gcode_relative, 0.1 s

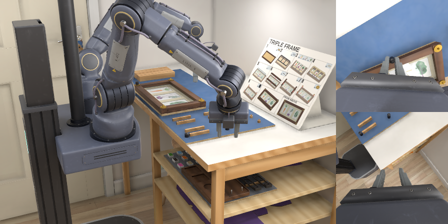R 346 -442 123, 24 41 -88, 87 -50 0, 39. L 548 193 95, 0 0 -100, -50 -87 0, 15. Camera -257 -1450 653, 35 86 -37, 92 -38 -3

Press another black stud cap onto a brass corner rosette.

T2 G91 G1 X-5.4 Y22.8 Z0.1 A0.0 B0.0 C0.0 S0.0
